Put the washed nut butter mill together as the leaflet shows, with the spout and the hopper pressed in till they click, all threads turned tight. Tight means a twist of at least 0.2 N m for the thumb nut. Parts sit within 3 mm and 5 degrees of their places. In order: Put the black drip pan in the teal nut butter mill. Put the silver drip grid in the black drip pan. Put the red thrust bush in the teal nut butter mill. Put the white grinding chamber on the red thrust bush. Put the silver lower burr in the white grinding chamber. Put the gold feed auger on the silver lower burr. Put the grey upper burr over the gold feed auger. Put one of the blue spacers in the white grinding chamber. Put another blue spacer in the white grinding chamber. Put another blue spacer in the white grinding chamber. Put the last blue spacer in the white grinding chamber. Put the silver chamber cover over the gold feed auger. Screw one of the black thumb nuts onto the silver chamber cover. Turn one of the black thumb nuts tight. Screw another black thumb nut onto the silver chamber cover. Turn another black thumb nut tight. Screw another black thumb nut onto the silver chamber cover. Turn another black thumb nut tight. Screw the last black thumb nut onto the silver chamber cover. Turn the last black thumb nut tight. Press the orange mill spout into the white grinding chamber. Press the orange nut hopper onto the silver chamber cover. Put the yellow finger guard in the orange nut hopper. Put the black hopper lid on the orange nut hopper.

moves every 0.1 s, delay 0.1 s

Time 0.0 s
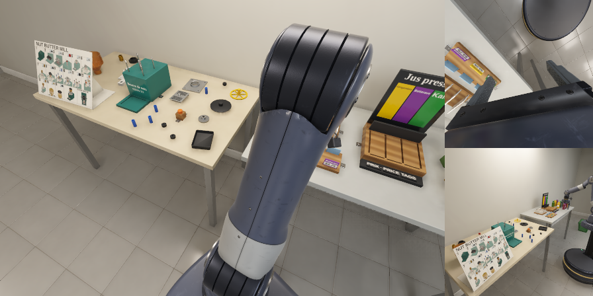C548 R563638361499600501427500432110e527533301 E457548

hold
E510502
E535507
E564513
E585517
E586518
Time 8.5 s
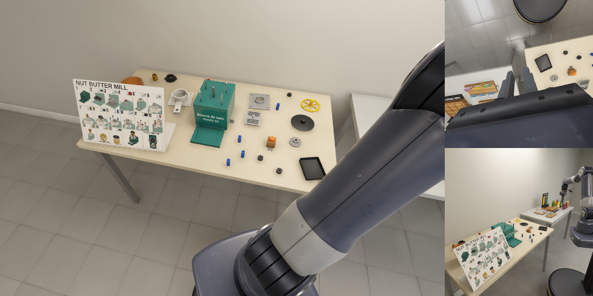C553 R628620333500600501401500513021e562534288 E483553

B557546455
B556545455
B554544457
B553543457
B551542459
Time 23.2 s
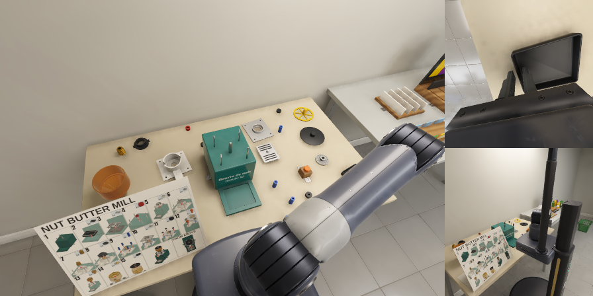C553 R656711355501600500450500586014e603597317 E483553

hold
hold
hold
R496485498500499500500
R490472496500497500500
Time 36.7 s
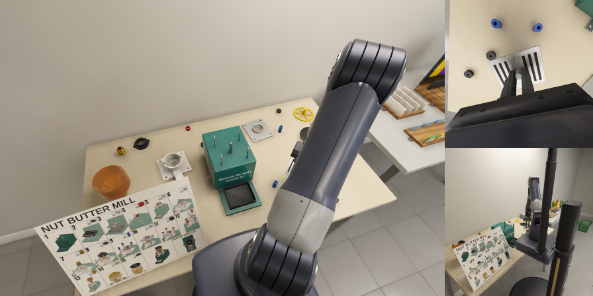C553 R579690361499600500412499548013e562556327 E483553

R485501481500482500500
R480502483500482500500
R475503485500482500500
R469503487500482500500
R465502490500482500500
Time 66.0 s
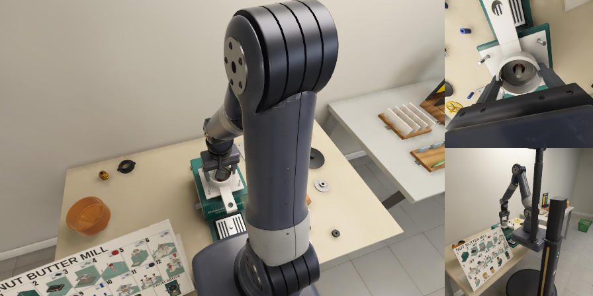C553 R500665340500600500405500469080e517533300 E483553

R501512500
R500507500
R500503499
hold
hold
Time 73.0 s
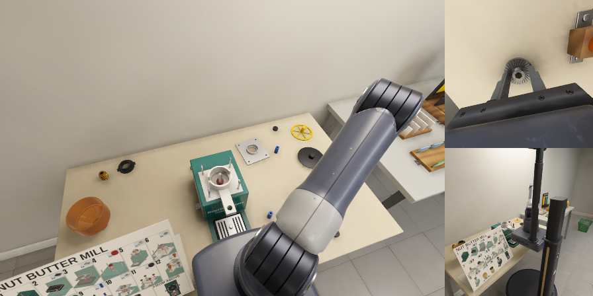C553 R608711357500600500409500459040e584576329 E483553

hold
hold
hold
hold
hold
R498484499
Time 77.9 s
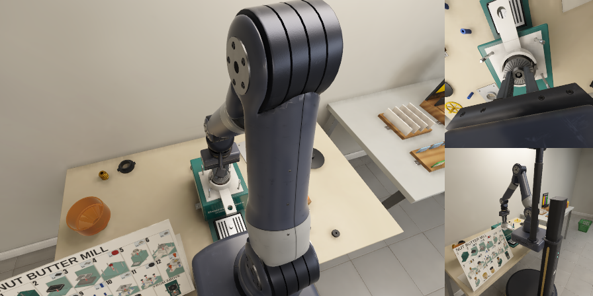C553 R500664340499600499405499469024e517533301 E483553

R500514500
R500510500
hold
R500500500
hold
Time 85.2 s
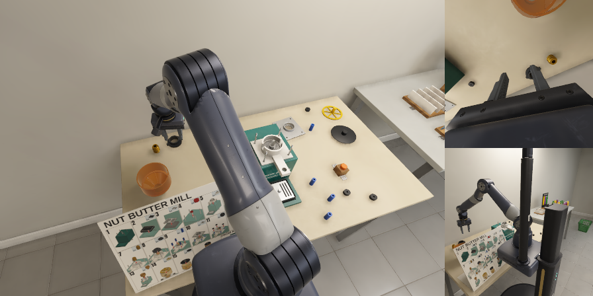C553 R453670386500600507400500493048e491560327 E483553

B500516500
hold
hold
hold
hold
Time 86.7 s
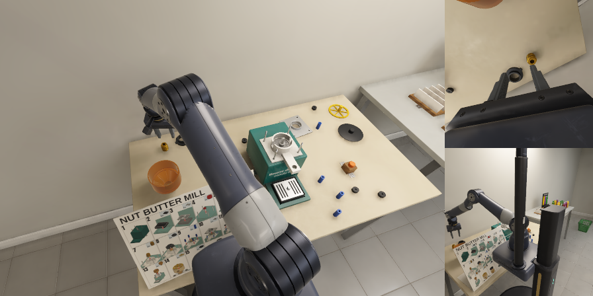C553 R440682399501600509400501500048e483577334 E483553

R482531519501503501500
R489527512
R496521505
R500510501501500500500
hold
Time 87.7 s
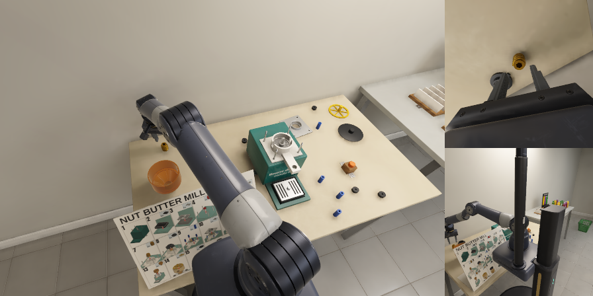C553 R433698406501600510400500506048e478600340 E483553

R499518497500508500500
R500521498500505500500
R501517499
R501510500501501501500
R501505500
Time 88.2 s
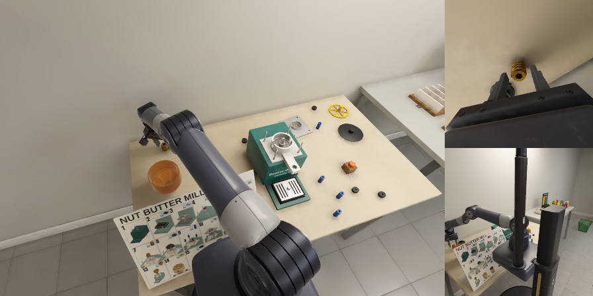C553 R432707405502600510401500516048e477608340 E483553

R501502499500500500500
hold
hold
R501499499500500500480
hold
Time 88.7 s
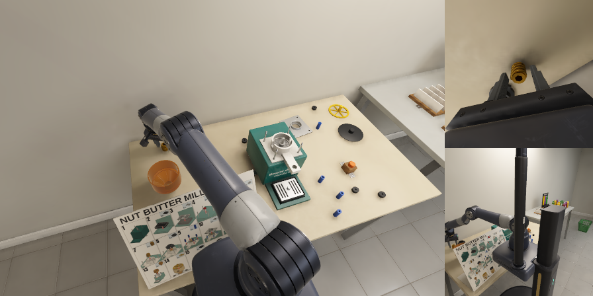C553 R432708405502599510401500516048e476609340 E483553

hold
hold
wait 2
R501499500500500500494
hold
hold
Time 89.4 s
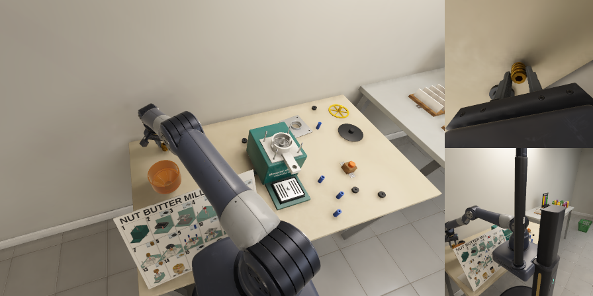C553 R432708405502600510401500516031e476609340 E483553

hold
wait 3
R505485497
R512471494500499500500
R524465488500497500500
R535469482500496500500
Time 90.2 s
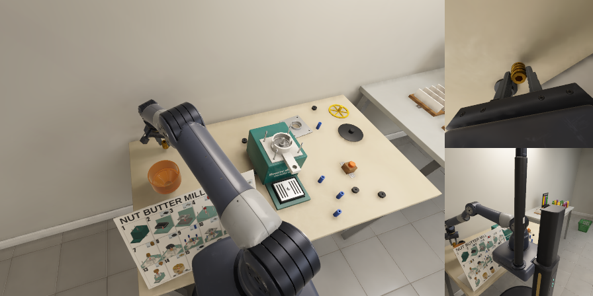C553 R435701403502599510401500515031e478601339 E483553

R541470480500496500500
R543473479499495500500
R545475480499495500500
R545476481500495500500
R546476482500495500500
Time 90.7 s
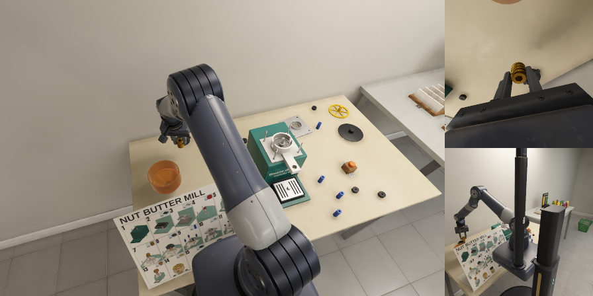C553 R458686393500599510400499506031e489572335 E483553

R547477483499495499500
R547477484499495499500
R547478486500495500500
R547479487500496500500
R548478488500496500500
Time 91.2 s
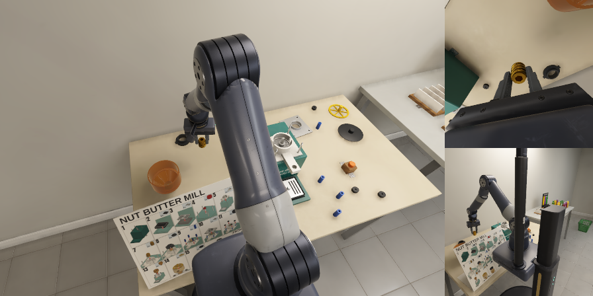C553 R483674385499599511400499497031e504554328 E483553

R549478488500495500500
R548479490500495499500
R548479492499495499500
R549479493499495500500
R550479493500495500500
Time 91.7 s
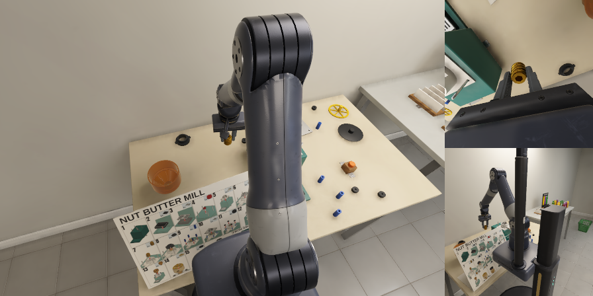C553 R509663380498599510401500487031e519543320 E483553

R549479495500495500500
R550480496500495500500
R550482497500495499500
R550483498500495499500
R550483501500495500500
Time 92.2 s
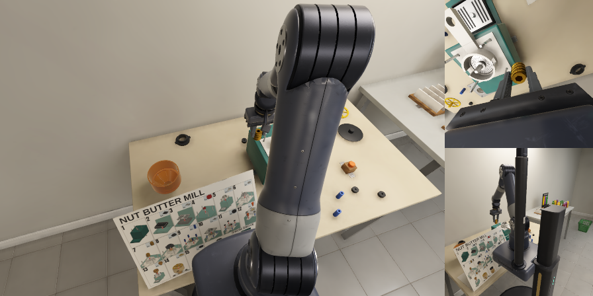C553 R536653378497599510403500477031e533537311 E483553

R550487501500495500500
R548492502500496499500
R534504501500497499500
R516514501
R506511501500499500500
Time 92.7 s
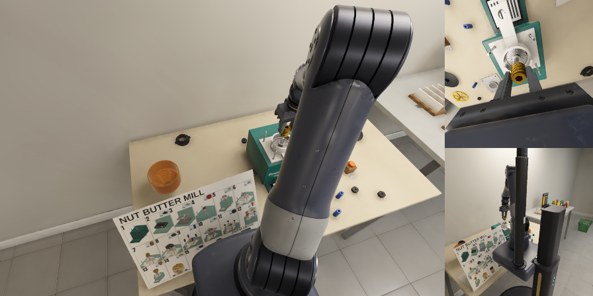C553 R559650379496599510405500470031e542537311 E483553

hold
hold
R499499499
hold
hold
R499500499
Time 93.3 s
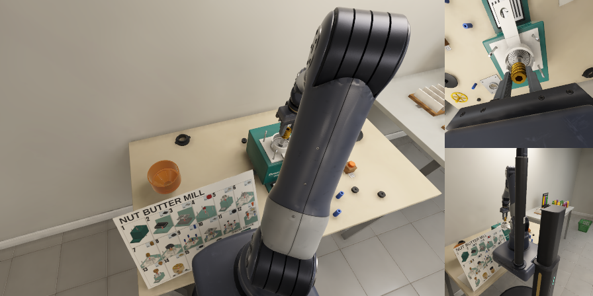C553 R560652380496599510405499470031e544539313 E483553

R498500500
hold
hold
hold
R500504500
R500509501501500500500
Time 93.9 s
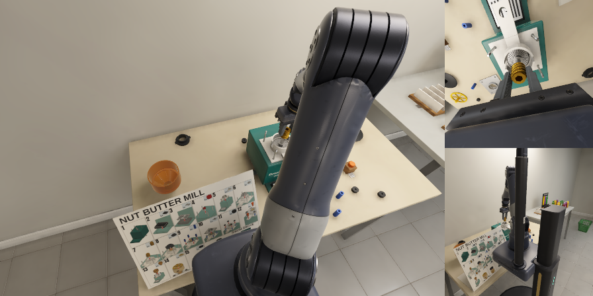C553 R559653380496599510405499470031e544539313 E483553

R500511501
R500510500
R500512499
R499514499
R499512499
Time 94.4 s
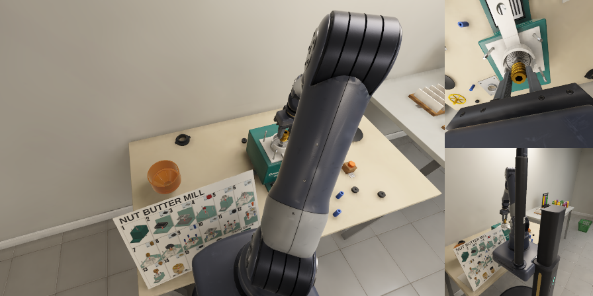C553 R559659380496599511405500470031e545541316 E483553

R500508499
R500504499
hold
hold
R500500499500500500511
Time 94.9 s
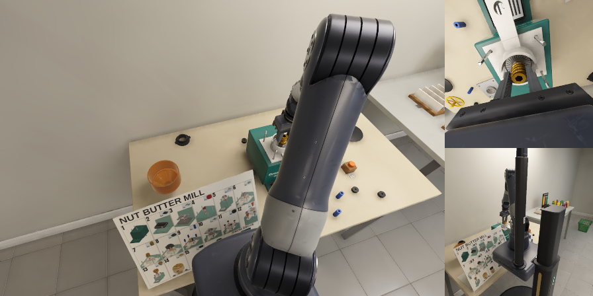C553 R559663380496599511405500470031e545543318 E483553

hold
hold
hold
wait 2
R500488499
R498476499
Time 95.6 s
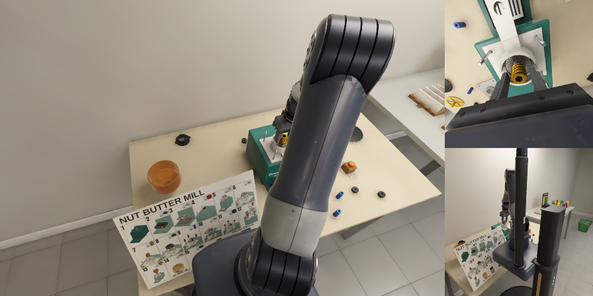C553 R559663380496599511405500470042e545543319 E483553

R491469502
R481470507500499500500
R467483513500498500500
R455499517500497500540
R451510518500497500540
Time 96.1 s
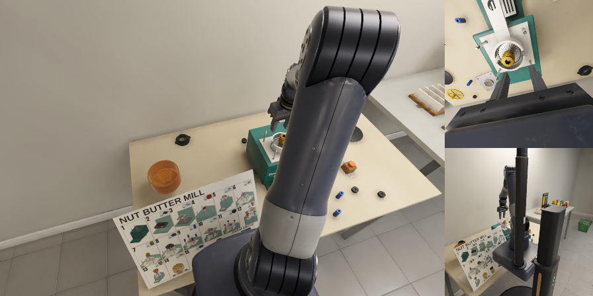C553 R550650384496599511405500468042e540538313 E483553

R451514518500497500540
R451517518500497500539
R453518518500497500500
R453520517500497500500
R453521516500497501500
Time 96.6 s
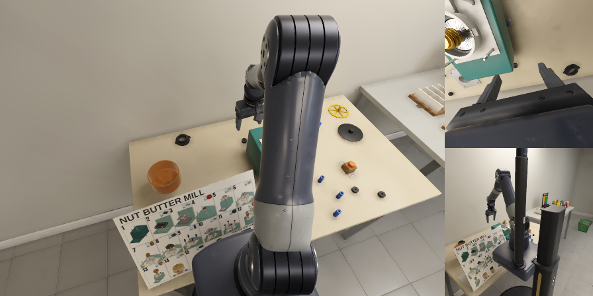C553 R524658393497599510407500463084e528545323 E483553

R454520517501497501500
R455520517501497500500
R454521517500497500500
R453522517500497501500
R455521516500497501500
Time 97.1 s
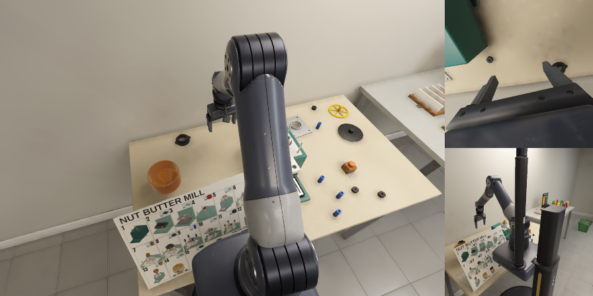C553 R498670403496600509409500458096e515557334 E483553

R455521516500497500500
R455522517501498500500
R454524516501498500500
R456524516501497501500
R457525516500497501500
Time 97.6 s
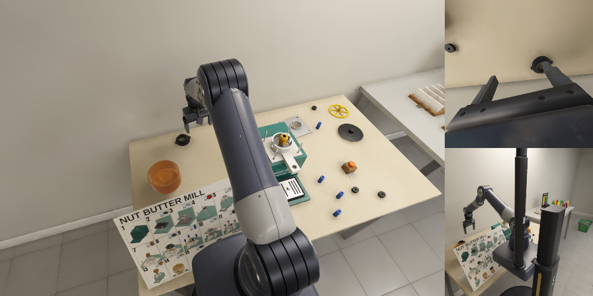C553 R472683412496600509412501453096e501575343 E483553

R458528516500497500500
R462530514
R475529509
R489525504501499501500
R497514501
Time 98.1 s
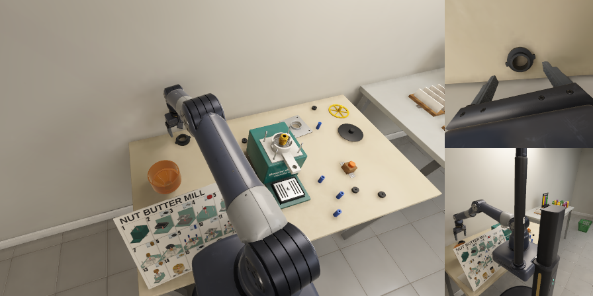C553 R452698419496600508414500450096e490602347 E483553

R500503500
hold
R502499500
R502501500
R502512499
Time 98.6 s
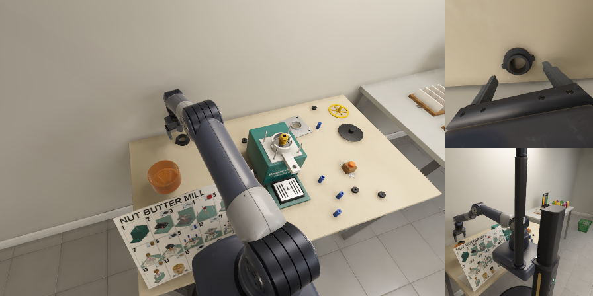C553 R451702420495599509414500449096e489606348 E483553

R502523498
R501523498
R501516499
R501509499
R501504500
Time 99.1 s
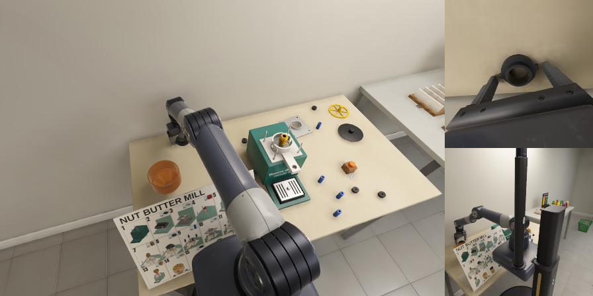C553 R451712419495599509414500449096e489613348 E483553

hold
hold
R501499499500501501482
hold
R501499499500500500500
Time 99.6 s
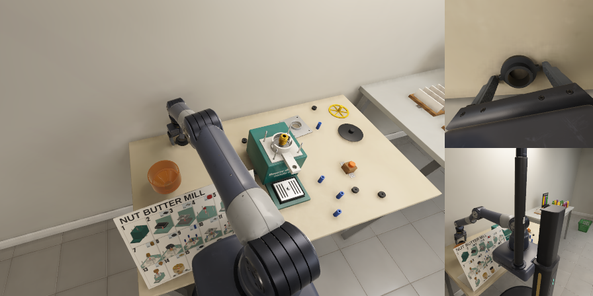C553 R451713419494599509414500450090e489614348 E483553

hold
hold
hold
R500499499500500500494
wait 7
R502498499
hold
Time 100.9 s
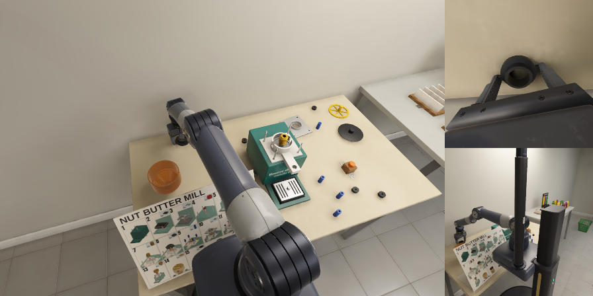C553 R451713419494599509414500449082e489614348 E483553

hold
hold
R503482499
R506466498
R515455495500501500500
R524455490500502500500
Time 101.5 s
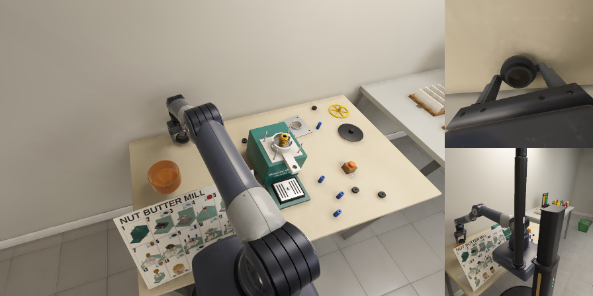C553 R453706419494599509414500449082e490606348 E483553

R532456488500502500500
R537461486500502500500
R541465485499502500500
R543467483499502500500
R544471483500503500500
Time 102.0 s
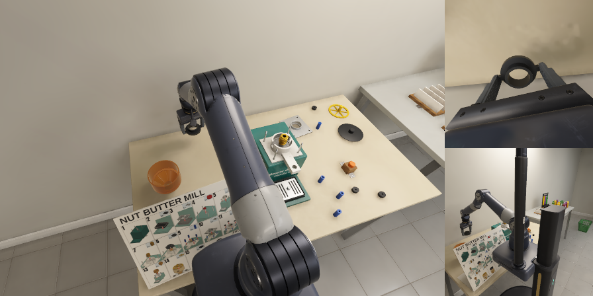C553 R470684413495599509412500453082e500577343 E483553

R545472483500503500500
R546473483500502500500
R545474483500503499500
R546475482500503499500
R547476482499503500500
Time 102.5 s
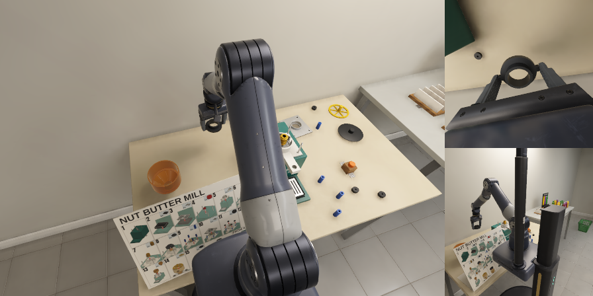C553 R494670404495599510410500457082e513558335 E483553

R547477483499503500500
R547477482500503500500
R546477481500502500500
R547477482500502500500
R547479482500503499500
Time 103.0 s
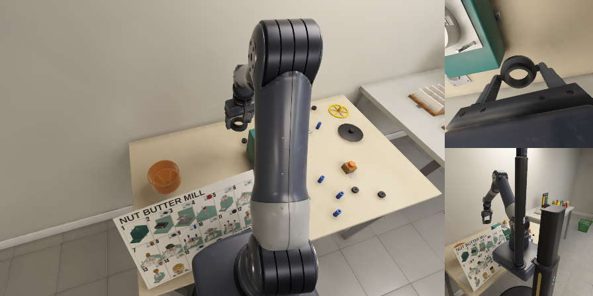C553 R519658395495599510408499462082e527545324 E483553

R548480482500503499500
R549481481500503500500
R549485481500503500500
R548492481500503500500
R546500482500503500500
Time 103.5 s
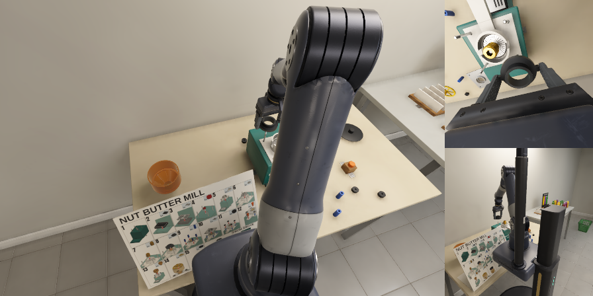C553 R545648385496599511406500467082e538538313 E483553

R530512489
R513520495
R503514499
R500504499
hold
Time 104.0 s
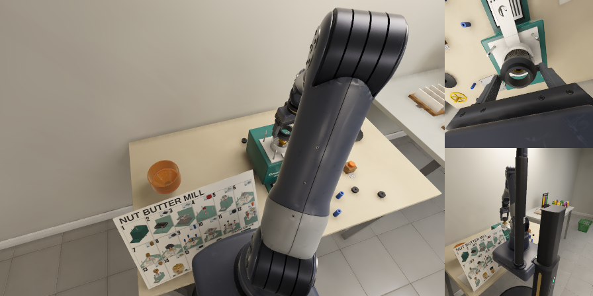C553 R559654380496599511405500469082e544539313 E483553

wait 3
R500499500
hold
R499499500
hold
R500499499
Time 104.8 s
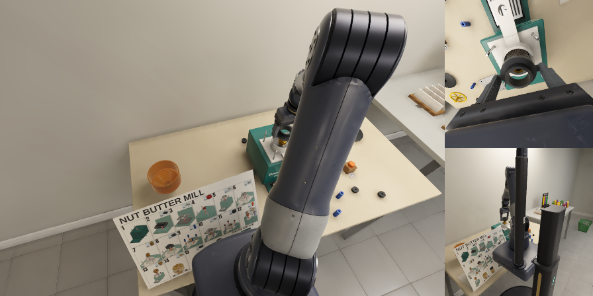C553 R559654380496599511405500469082e544539313 E483553

hold
R500501499
R500506500
R500511500499500500500
R500514500
R500515500
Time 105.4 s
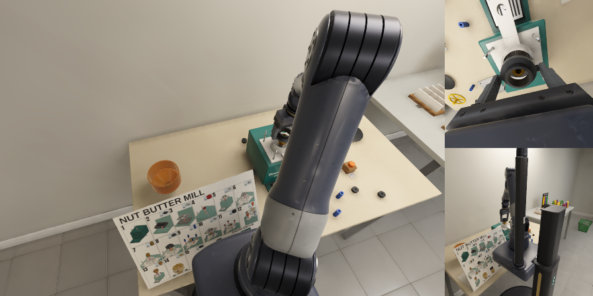C553 R559658381496599510405499469082e544541315 E483553

R500515499
R500513499
R499510499
R500509500
R500511499
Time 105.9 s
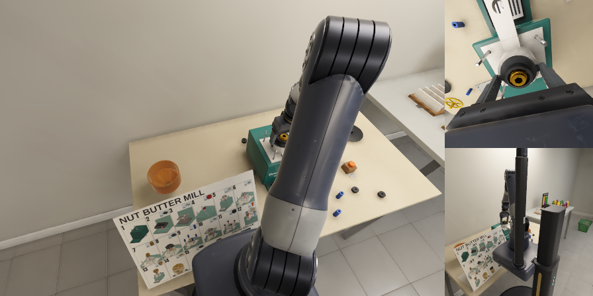C553 R559665381496599510405499469082e546544320 E483553

R500511499
R500508499
R500505499
hold
hold
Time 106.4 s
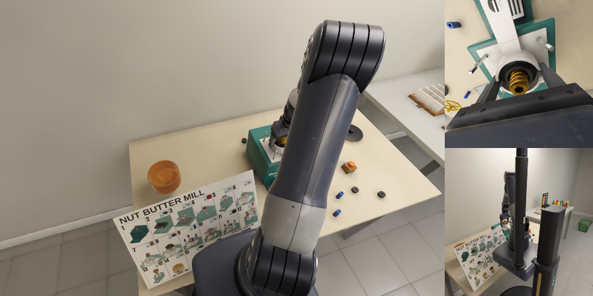C553 R559670381496599510405500470082e546547323 E483553

R500500500500500500510
R500500500500500500507
hold
hold
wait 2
R500489499
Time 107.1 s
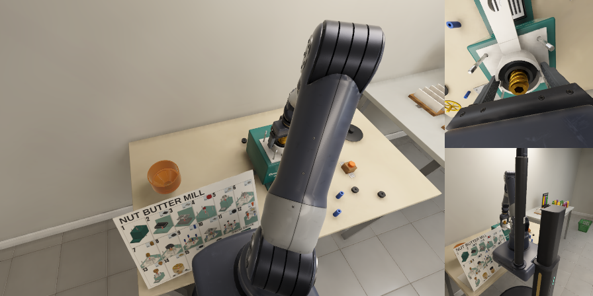C553 R559670381497599510405500470089e546547323 E483553

R501477499
R501467498
R503464495500501500500
R513468485499502500500
R524478474498504500460
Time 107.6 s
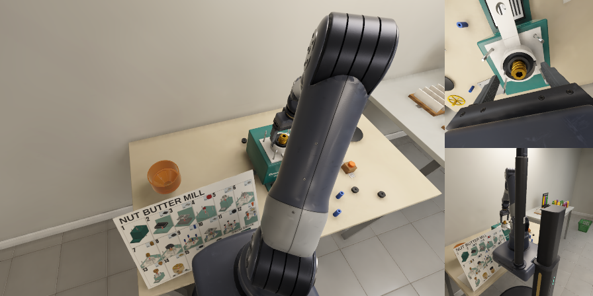C553 R559658380497599510405500470089e545541316 E483553

R531495467498505499460
R534510464498505499460
R534517462498505500460
R534518462498505500462
R534518463498505499500
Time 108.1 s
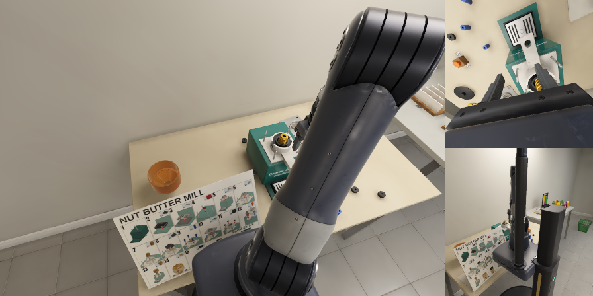C553 R576657363498600507402499478061e551537307 E483553

R533518464498505499500
R533518463498505499500
R533519464498505499500
R532522465498504499500
R531525466498504499500
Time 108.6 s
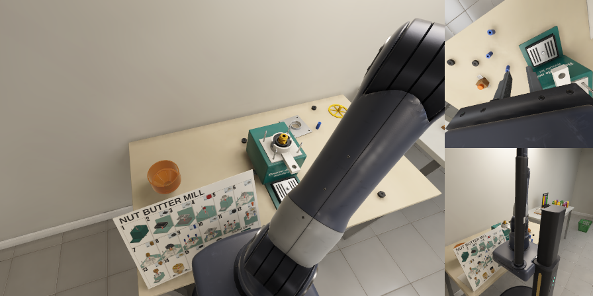C553 R594667343499600504401500488032e563540304 E483553

R529529468498504500500
R525533472498504500500
R521540477498503499500
R515543483499502499500
R508538490
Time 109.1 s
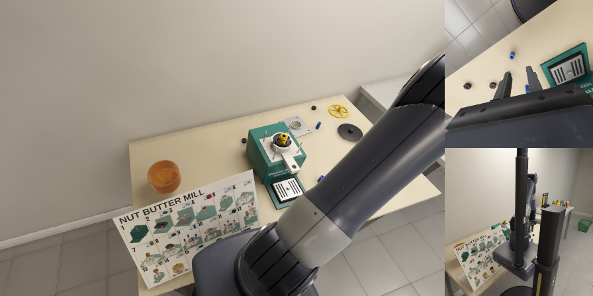C553 R609684328500600501400500495032e580550304 E483553

R503528497500501499500
R500515500
R499505500
R499499500500500500500
hold
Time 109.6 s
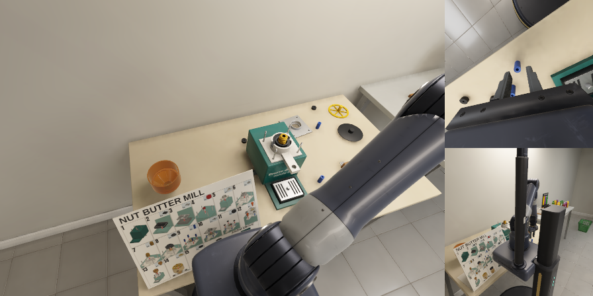C553 R612698325500600500400500496032e588560308 E483553

hold
R502512501
R505524502
R503523502
R501516501
